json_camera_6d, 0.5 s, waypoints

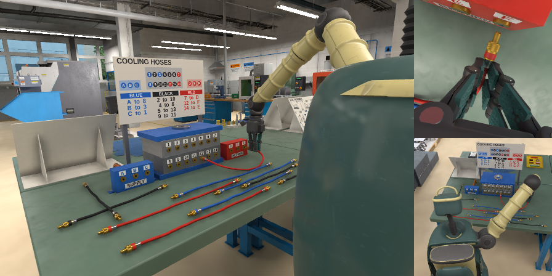R 251 52 1314, 1 97 23, 77 -16 62, 9. Base. Camera 391, -3 -98 -21
{"arm": {"position": [0.251, 0.052, 1.314], "rotation": [-0.635, -0.171, 0.753, 0.772, -0.157, 0.616], "gripper": 0.009}, "base": [0.000, 0.000, 0.000]}

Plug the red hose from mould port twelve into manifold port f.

{"arm": {"position": [0.241, 0.049, 1.325], "rotation": [-0.641, -0.170, 0.748, 0.767, -0.157, 0.622], "gripper": 0.005}, "base": [0.000, 0.000, 0.000]}
